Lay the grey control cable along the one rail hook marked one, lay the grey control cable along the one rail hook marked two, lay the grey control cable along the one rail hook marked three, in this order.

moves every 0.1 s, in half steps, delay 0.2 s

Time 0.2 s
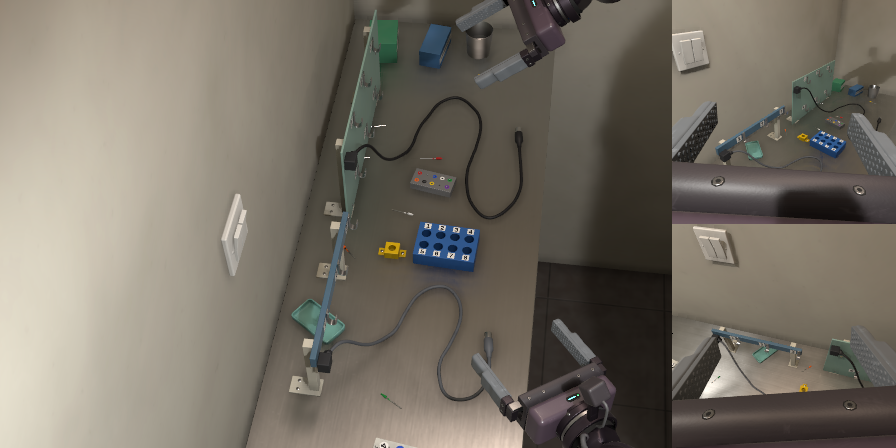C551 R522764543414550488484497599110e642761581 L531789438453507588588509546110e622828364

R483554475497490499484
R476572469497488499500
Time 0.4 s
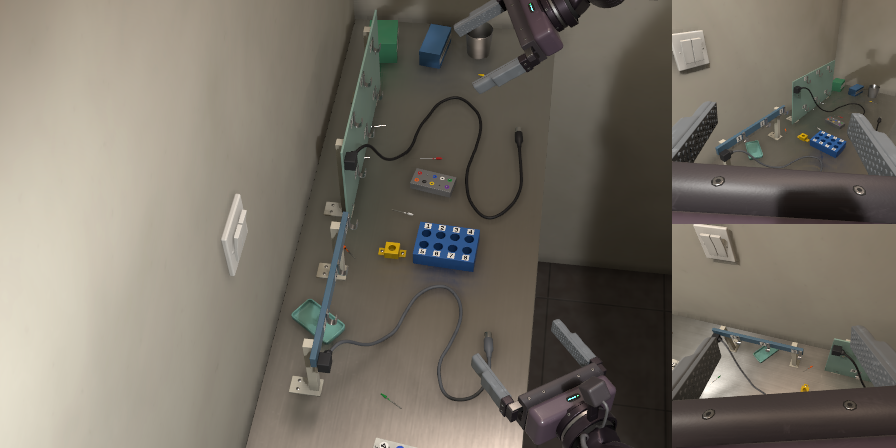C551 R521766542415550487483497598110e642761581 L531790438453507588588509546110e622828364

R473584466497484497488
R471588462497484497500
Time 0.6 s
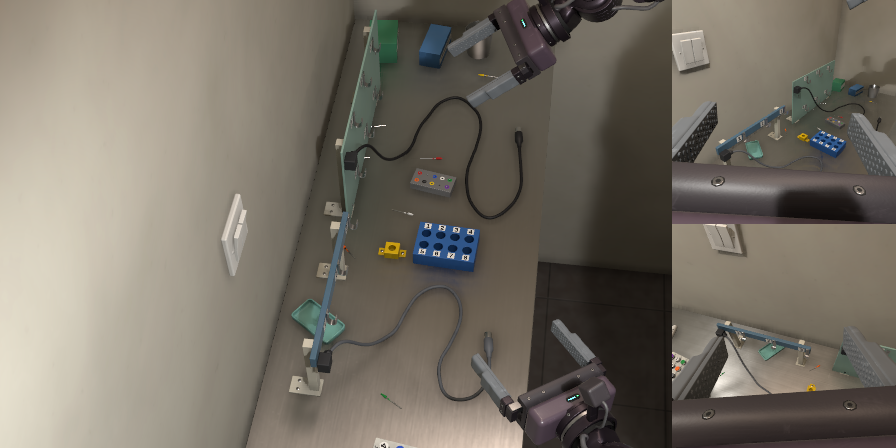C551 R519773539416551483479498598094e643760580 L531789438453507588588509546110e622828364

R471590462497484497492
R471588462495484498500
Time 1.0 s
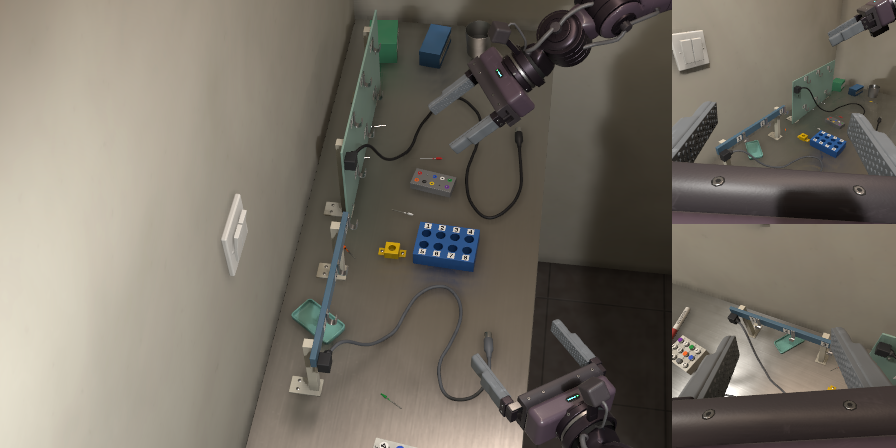C551 R512793531420552471467501594078e637758582 L531790438453507588588509546110e622828364

R471588462497484497492
R471590462497484497500
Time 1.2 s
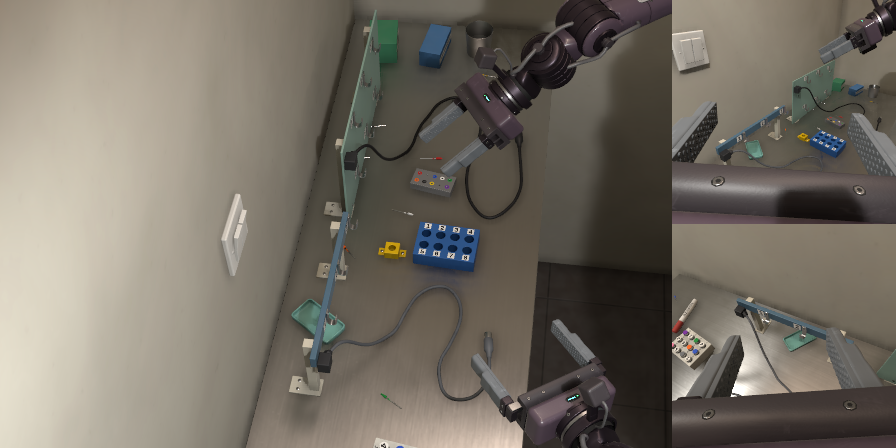C551 R509803527422553465461504592070e632759584 L531790438453507588588509546110e622828364

R471590462497484497492
R473590461497484497500
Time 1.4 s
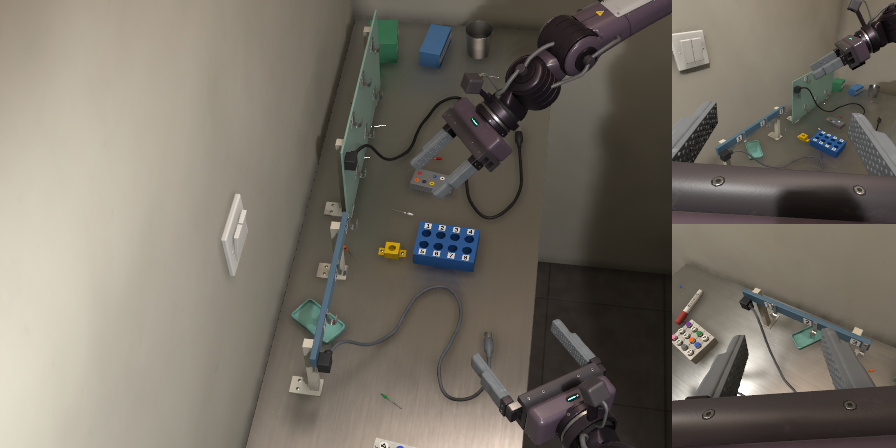C551 R505813523425553460456505590062e624760586 L531790438453507588588509546110e622828364

R473588461497484497492
R471588462497484497500
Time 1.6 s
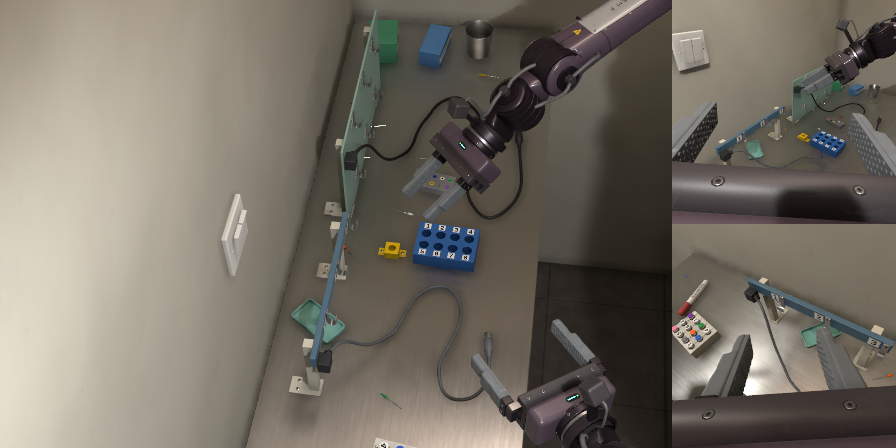C551 R502823519429554455451507587054e616761587 L531790438453507588588509546110e622828364

R472588464497484497492
R474588463497484497500
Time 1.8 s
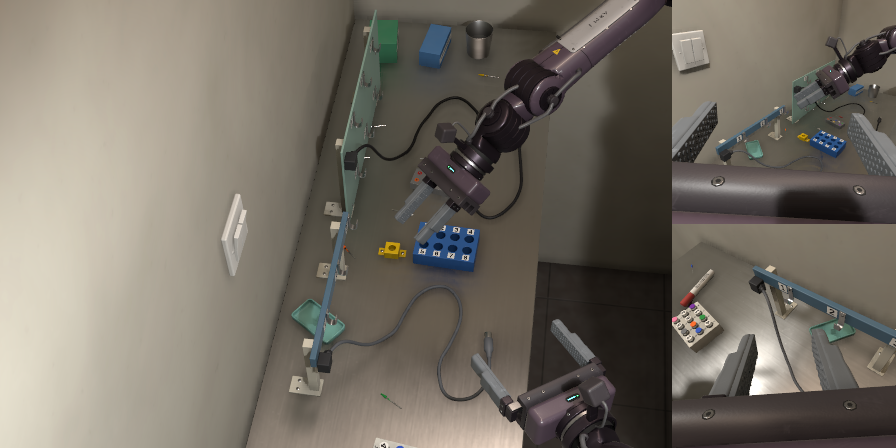C551 R498833515432554450445509583045e607764587 L531790438453507588588509546110e622828364

R474588463497484497493
R475582465497486497500e425538471
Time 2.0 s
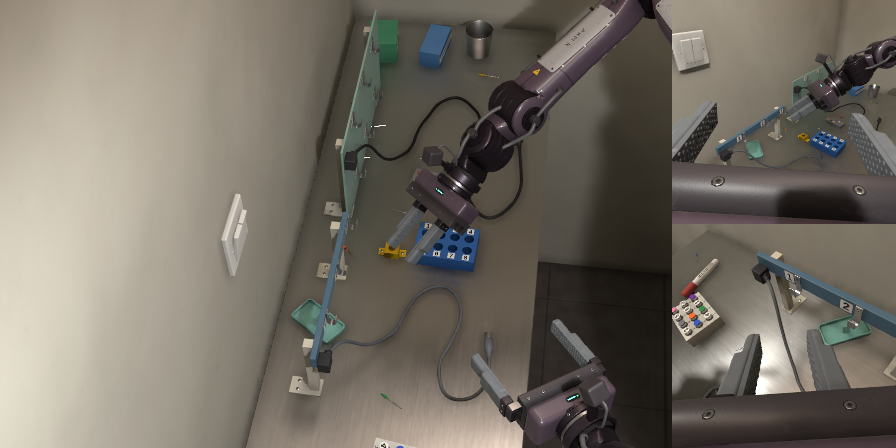C551 R495843511436554445440511579037e599768586 L531790438453507588588509546110e622828364

R476574469497488497500
R481556475497490499500
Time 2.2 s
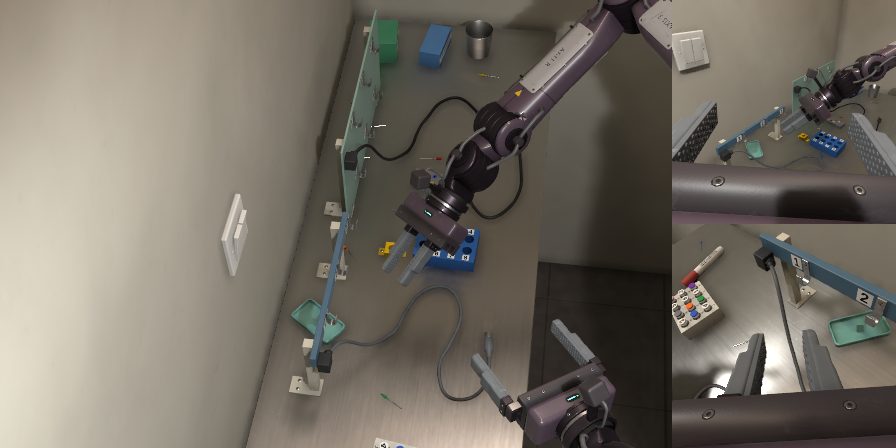C551 R492853507440554440436513575030e590773583 L531790438453507588588509546110e622828364

R491538484499494498500
R497516493500496500500
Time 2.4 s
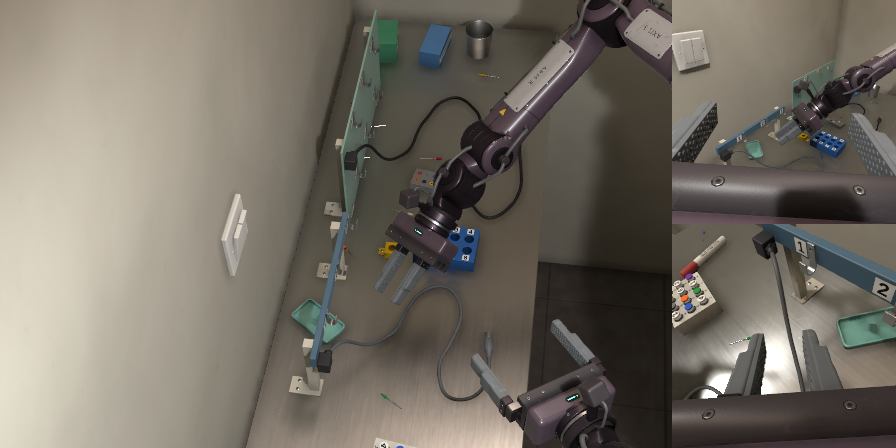C551 R489861504444553437432515572030e583777580 L531790438453507588588509546110e622828364

hold
hold
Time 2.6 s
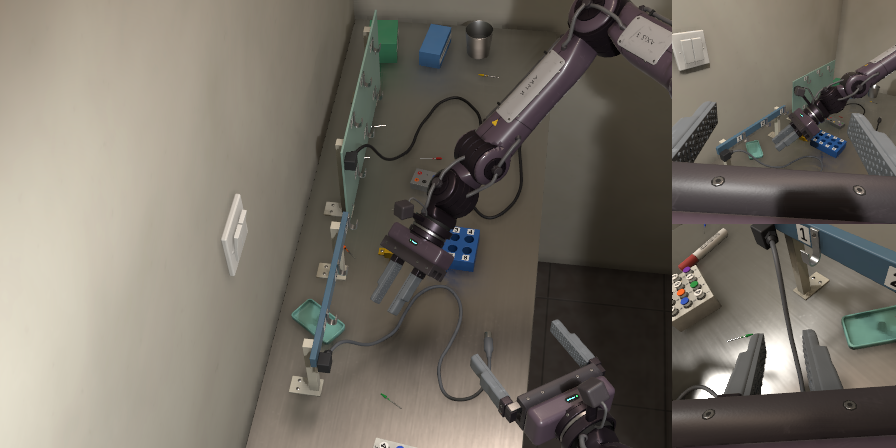C551 R488864503446553435431515571030e580780577 L531790438453507588588509546110e623828364

R502498499
hold
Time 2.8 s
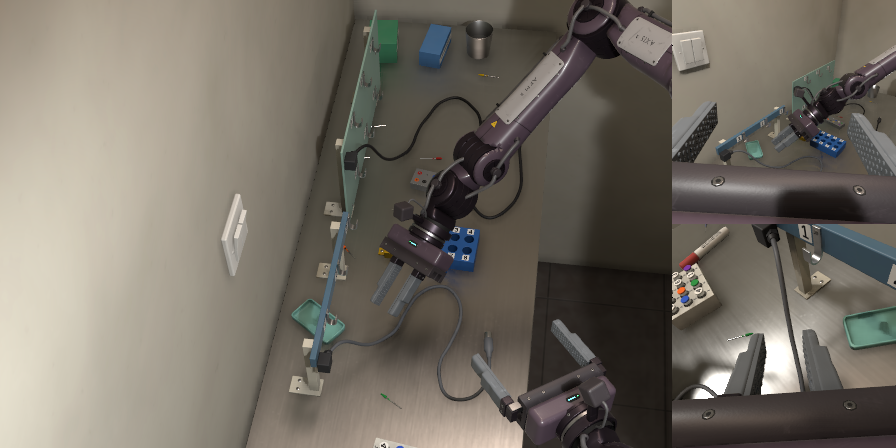C551 R488864503446553435430515570030e579780577 L531789438453507588588510546110e623828364

hold
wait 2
R502496499
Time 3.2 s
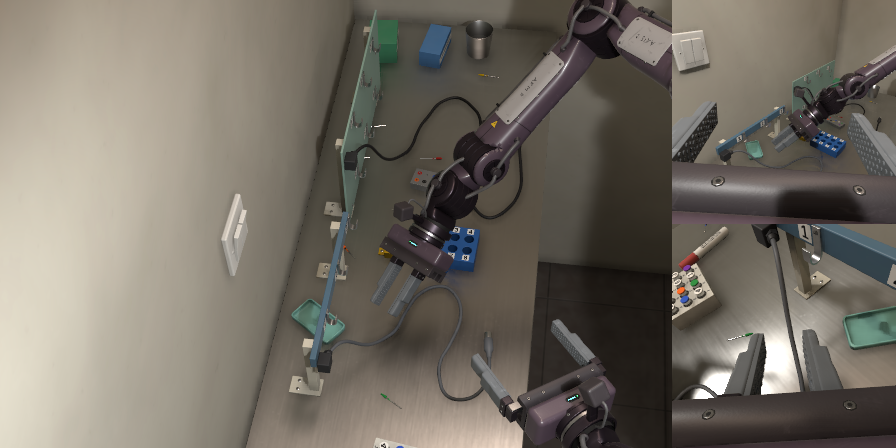C551 R488864503446553435431515570030e579780577 L531790438453507588588509546110e623828364

hold
hold
R501500497500502500497
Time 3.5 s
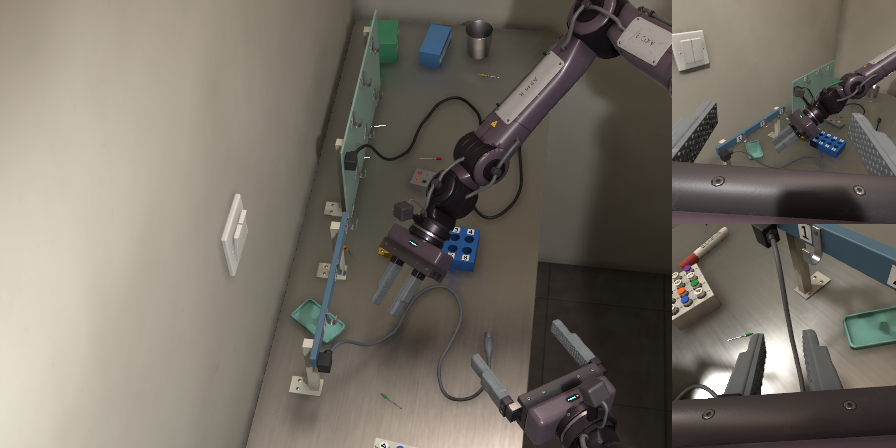C551 R488864503446553435431515570030e579780577 L531789438453507588588509546110e623828364

R497510493
R492522486
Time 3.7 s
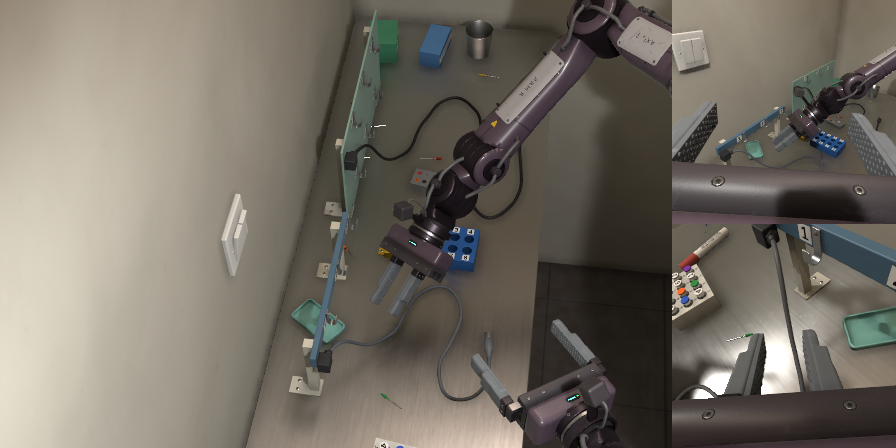C551 R488864503446553435431515571030e579780577 L531789438453507588588509546110e623828364

R482540477500502500500
R474554470500504500497
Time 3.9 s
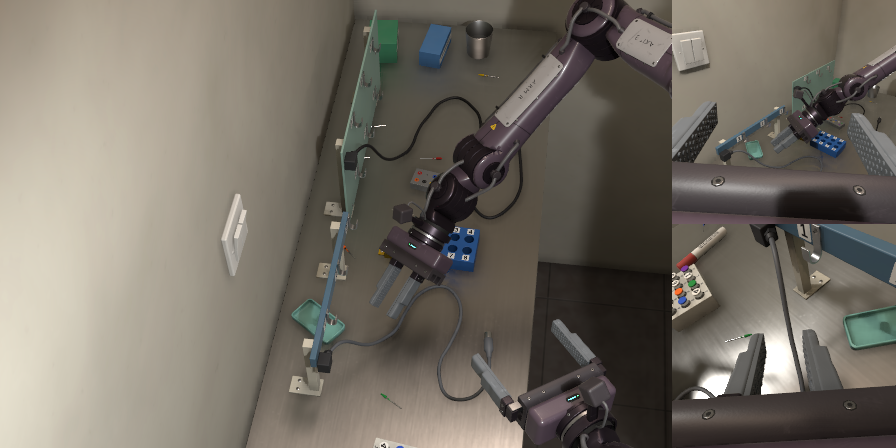C551 R487866502445553435431515571030e579781577 L531789438453507588588510546110e623828364

R474550468499504503500
R477534471
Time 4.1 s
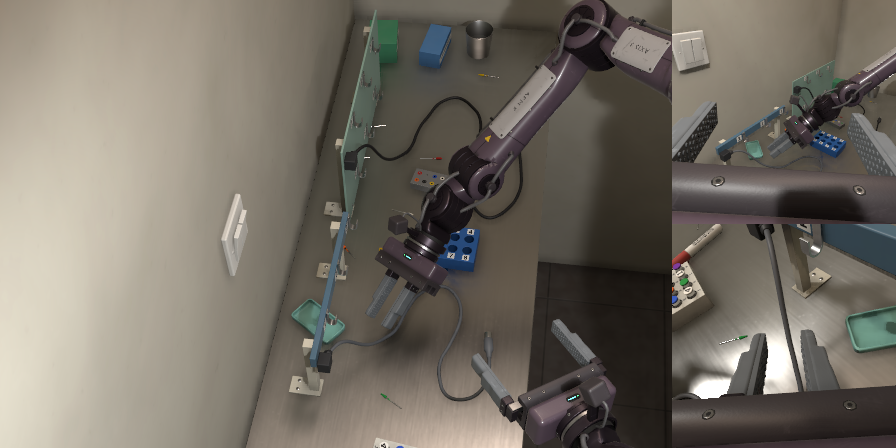C551 R485871499445553436432516571025e576784574 L531789438453507588588509546110e622828364

R481522475500502500500
R486514482
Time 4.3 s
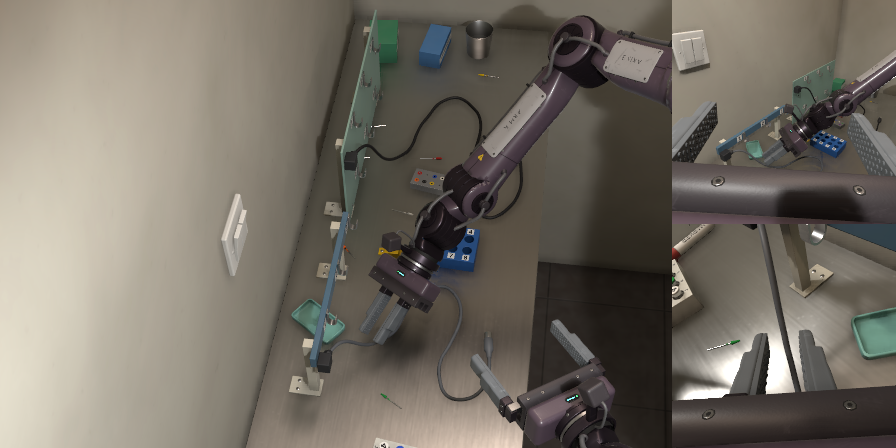C551 R481876495444552436432515572025e572789570 L531790437453507588588509546110e622828364

R494506490
R498500496500500500497
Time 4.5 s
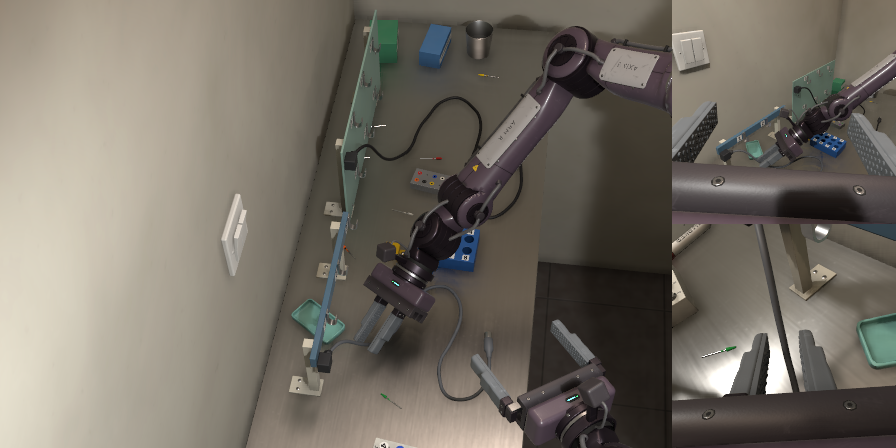C551 R479879493443552436433516572025e569791567 L531790437453507588588509546110e623828364

R502498499
hold
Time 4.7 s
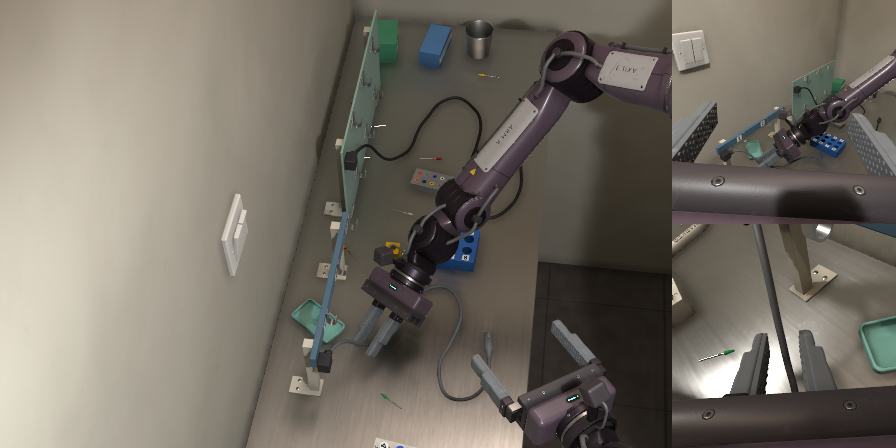C551 R479879492443553436433516573025e568792565 L531790437453507588588509546110e623828364

R502498499501500502478
hold
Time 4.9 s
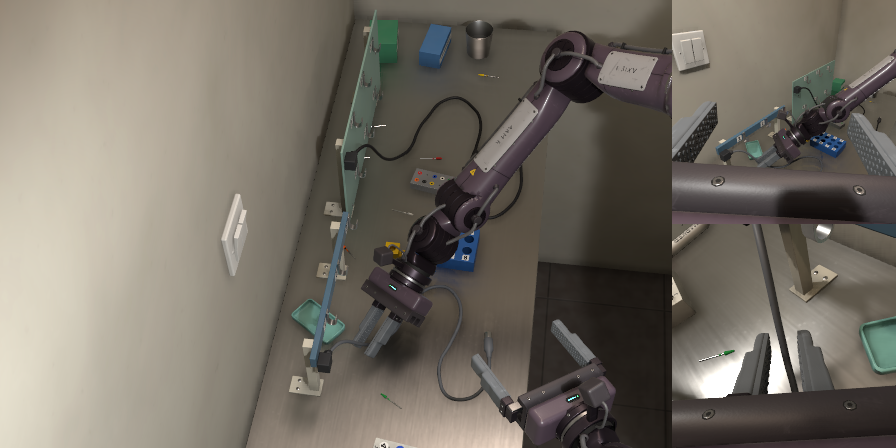C551 R478879492444553436433516573022e568792565 L531790437453507588588509546110e623828364

hold
hold
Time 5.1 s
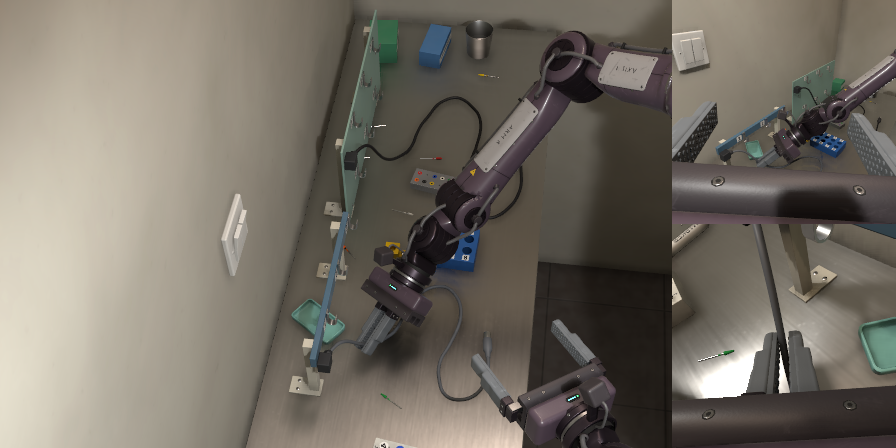C551 R478879492443552437433515573005e568792565 L531790438453507588588509546110e623828364

hold
R503496501504504498500
R503492503507506497500
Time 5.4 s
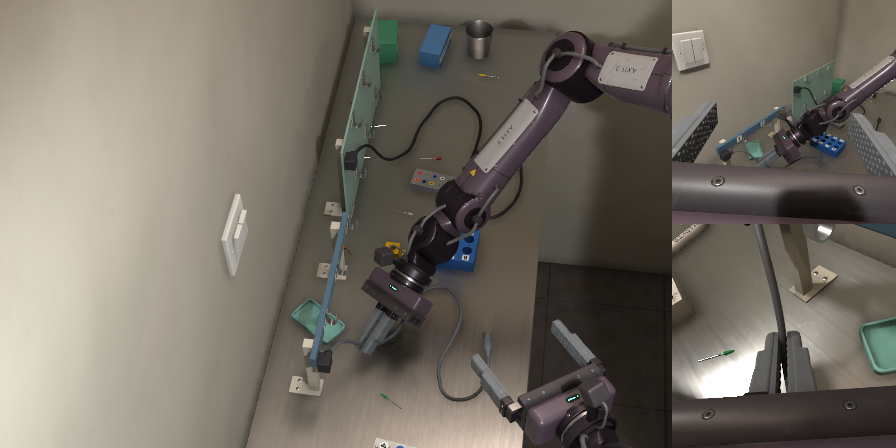C551 R478879492443552437433515573005e568792565 L531790437453507588588509546110e623828364

R500486506513510495500
R499480507518514492500
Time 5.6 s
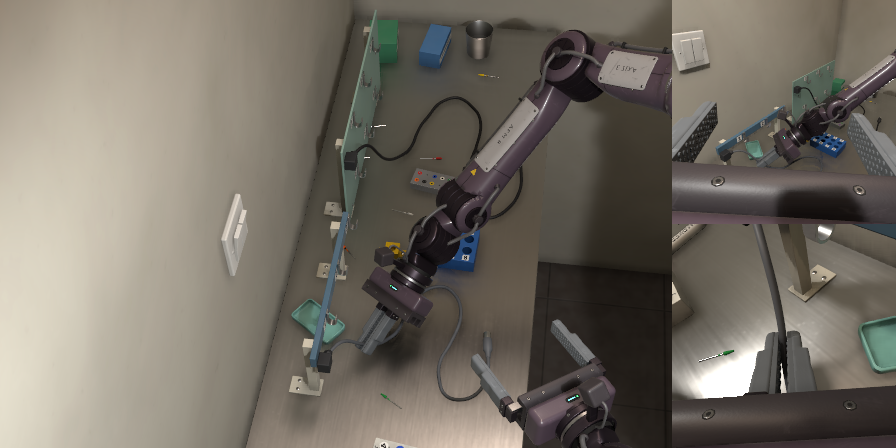C551 R479879492443554438434514574005e568792565 L531790438453507588588509546110e623828364

R501476508524518490500
R501474508526520489500
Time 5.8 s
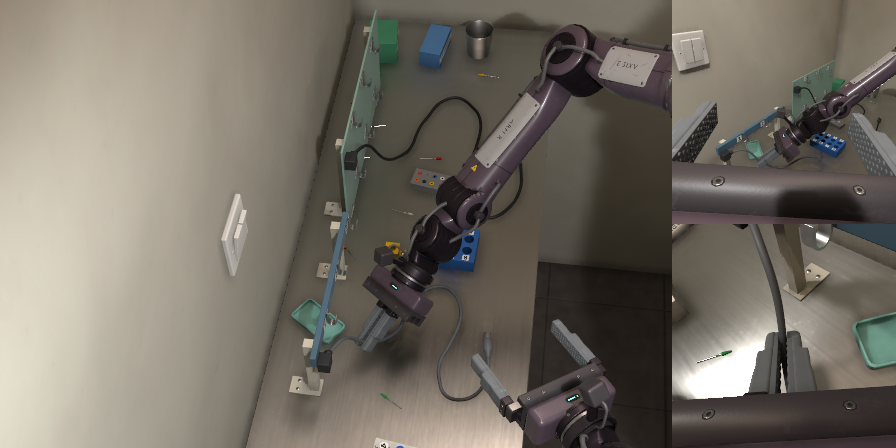C551 R478878493441559444438512577005e568790566 L531789438453507588588509546110e623828364

R500472511528520488500
R502472510527522487500
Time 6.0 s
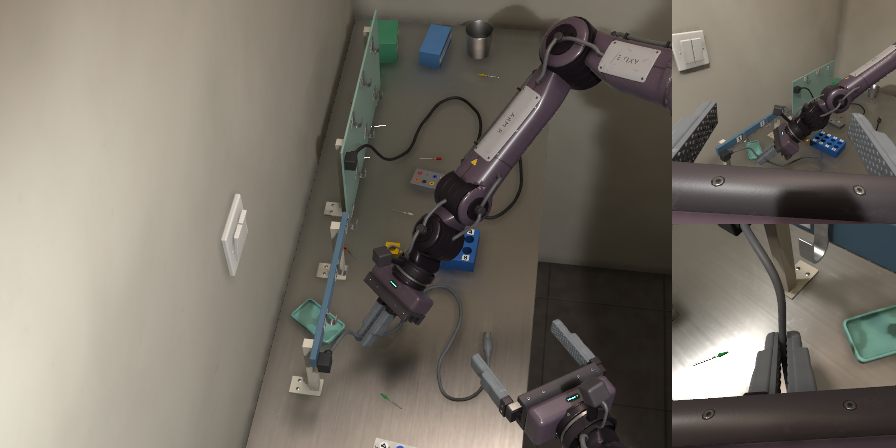C551 R478875494440566454444507583005e568787567 L531789438453507588588509546110e623828364

R502474510527522487500
R502474510528520488500
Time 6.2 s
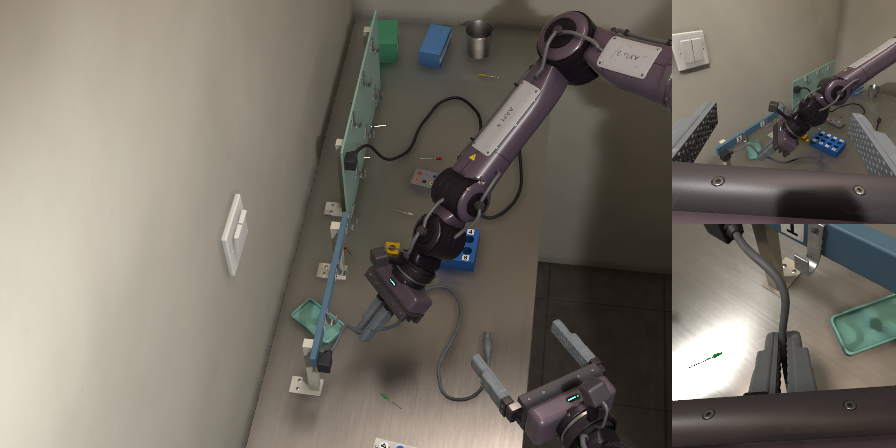C551 R478872496440572466451500587005e567785567 L531789438453507588588509546110e623828364

R502472510528520488500
R502472510528520488500
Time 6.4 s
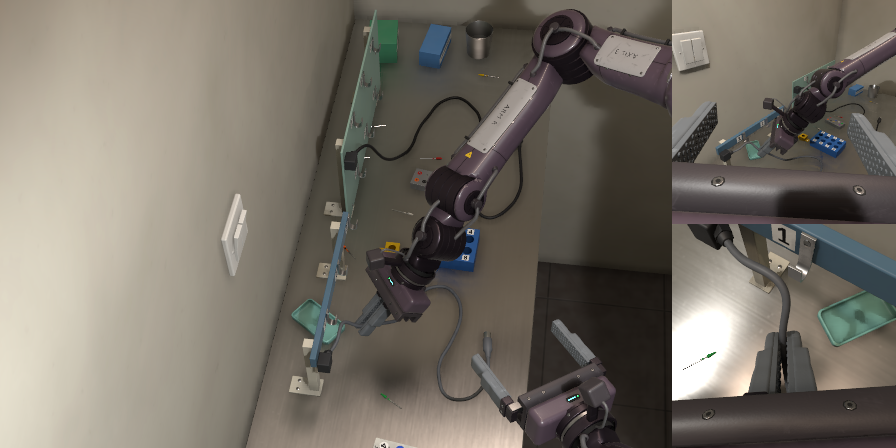C551 R478870497441578478458493590005e564783566 L531790438453507588588509546110e623828364

R496474512526522489500
R489478515525522487500
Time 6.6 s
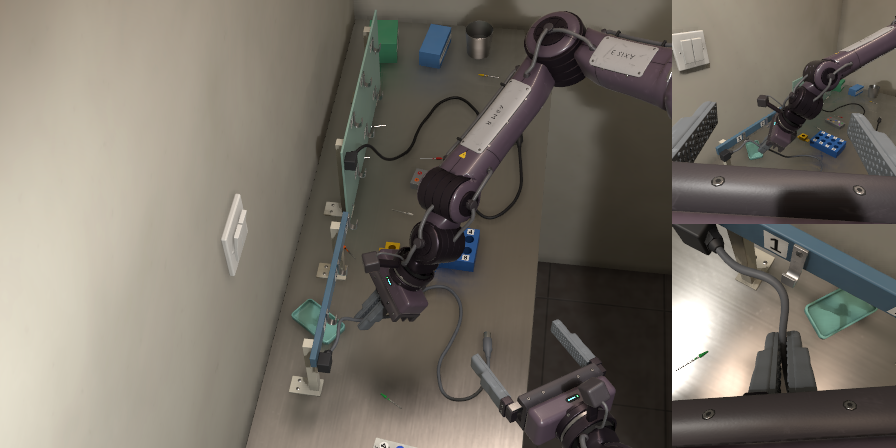C551 R478867498443582491464486592005e561781564 L531790438453507588588509546110e623828364

R480482515523520488500
R473488513520518490500
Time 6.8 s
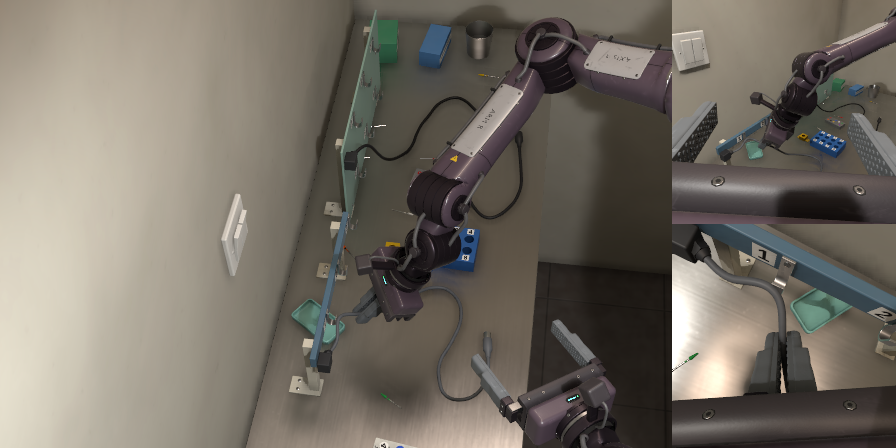C551 R478864500446584503471478593005e557780559 L531789437453507588588509546110e623828364

R479494511514514492500
R486496508509510496500
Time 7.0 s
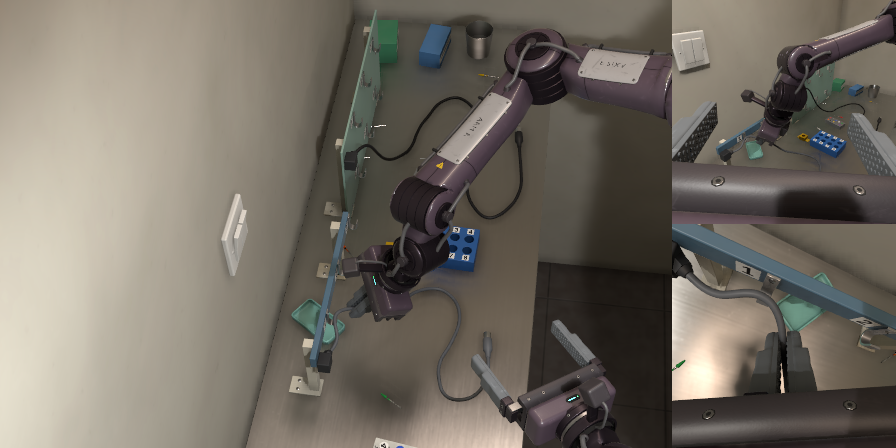C551 R475862501451586514476471593005e552780553 L531790437453507588588509546110e623828364

hold
R501498502502502499500
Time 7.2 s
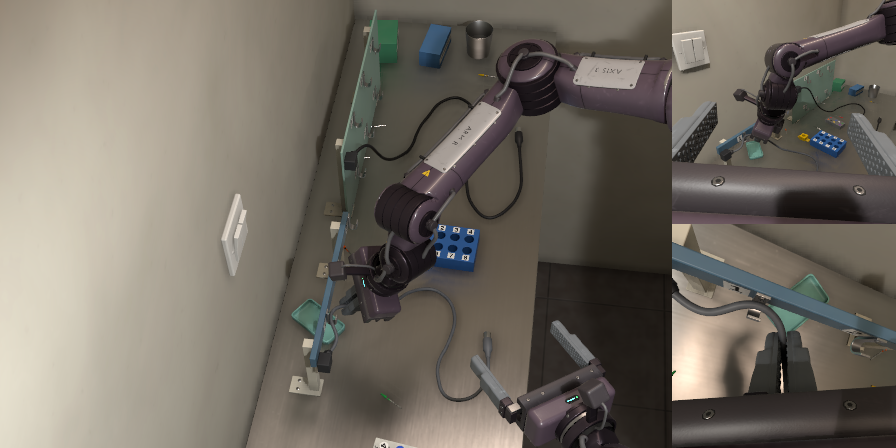C551 R472862502454586520480468593005e548780548 L531790437453507588588509546110e623828364

hold
hold
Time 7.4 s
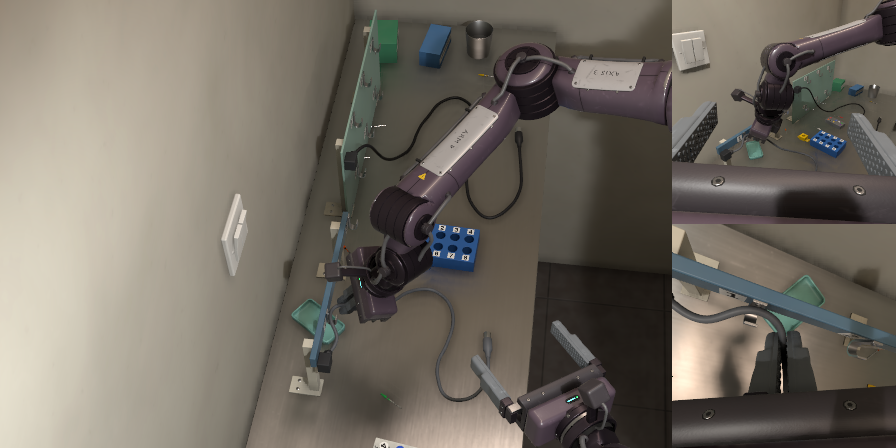C551 R472862503454586522481466592005e547780546 L531790437453507588588509546110e623828364

hold
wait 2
R503500503
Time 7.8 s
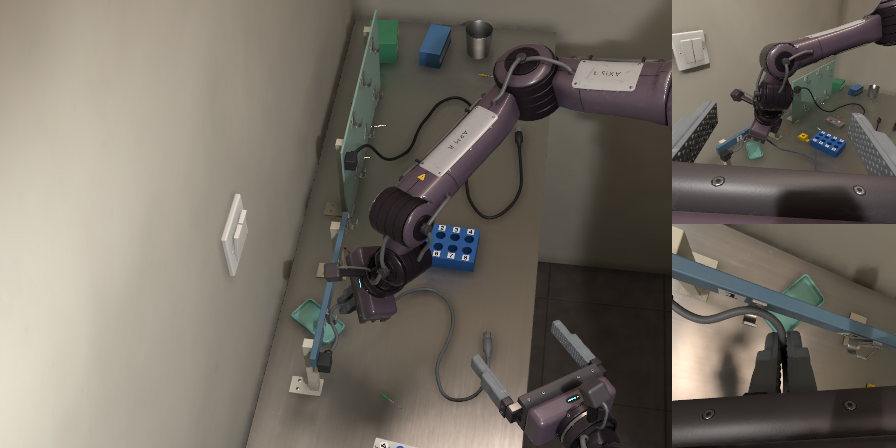C551 R472862503454586522481466592005e547780545 L531790437453507588588509546110e623828364

hold
hold
hold
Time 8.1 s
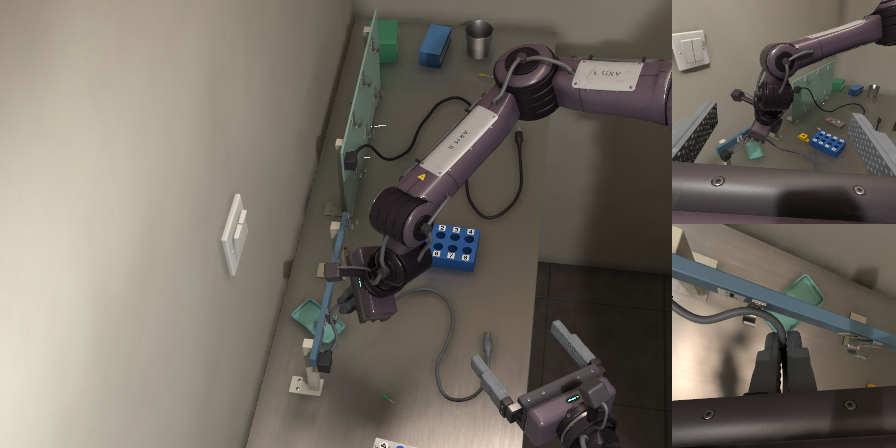C551 R472862503454586522481466592005e547780545 L531790437453507588588509546110e623828364

R504506500499500498500
R504516500
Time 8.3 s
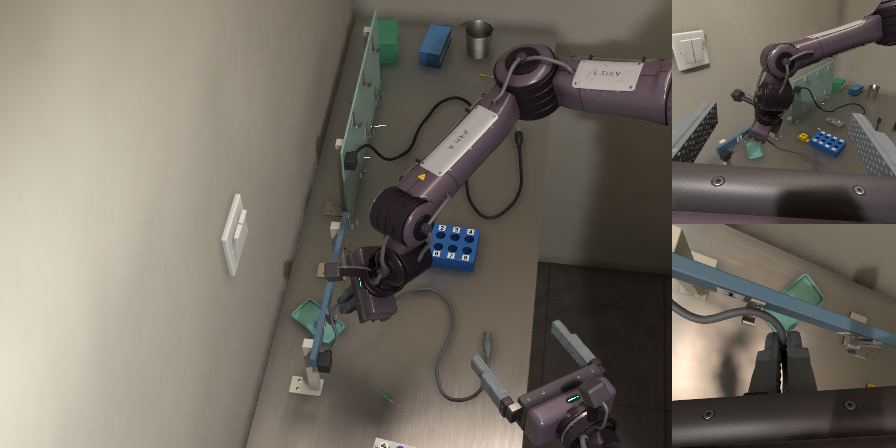C551 R472862503454586522481466592005e547780545 L531790437453507588588509546110e623828364

R503522503498498496500
R502520504498498494500
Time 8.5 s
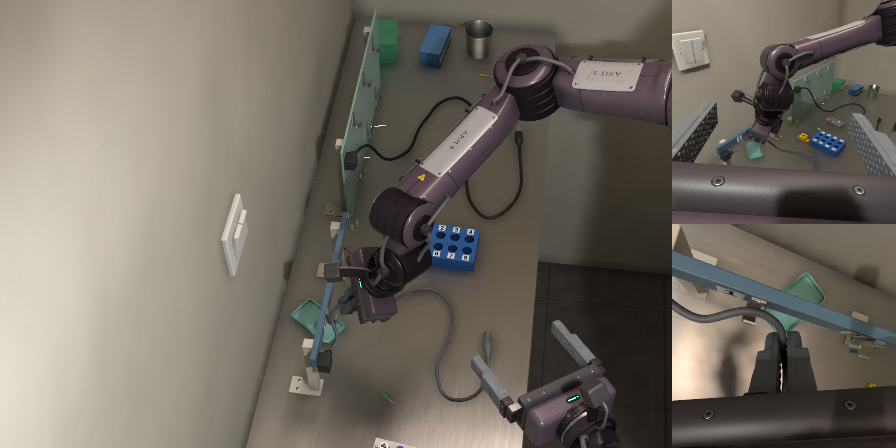C551 R472863503455587522481467592005e547780545 L531790437453507588588509546110e623828364

R502510504498500496500
R503502501
